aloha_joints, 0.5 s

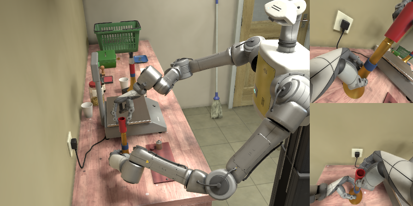R joints 63 31 -58 103 33 -79 99, 718 24 245, 9 42 -90, 97 -23 0, 25, tips 15 29 134, 25 71 135, 7 71 135, -11 47 60. L joints 37 23 -28 74 87 -43 18, 723 28 65, -21 -87 -45, -97 23 0, 29, tips 14 -24 134, 25 -67 136, 6 -71 135, -11 -69 131. Torso joints 873. Base. Camera 526 1115 941, 4 -87 -49, -100 -2 -4
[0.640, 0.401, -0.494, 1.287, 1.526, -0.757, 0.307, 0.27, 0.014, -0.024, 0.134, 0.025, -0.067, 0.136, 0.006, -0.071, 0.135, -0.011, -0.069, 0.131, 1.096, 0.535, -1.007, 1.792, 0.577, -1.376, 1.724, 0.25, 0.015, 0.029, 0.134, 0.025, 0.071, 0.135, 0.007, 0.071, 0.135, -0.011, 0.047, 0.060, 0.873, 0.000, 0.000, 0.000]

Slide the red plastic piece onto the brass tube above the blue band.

[0.640, 0.401, -0.493, 1.287, 1.527, -0.758, 0.308, 0.13, 0.007, -0.042, 0.130, 0.023, -0.057, 0.132, 0.006, -0.068, 0.134, -0.010, -0.067, 0.131, 1.021, 0.515, -1.065, 1.741, 0.489, -1.285, 1.741, 0.10, 0.014, 0.040, 0.131, 0.025, 0.065, 0.133, 0.007, 0.066, 0.133, -0.011, 0.047, 0.060, 0.872, 0.000, 0.000, 0.000]
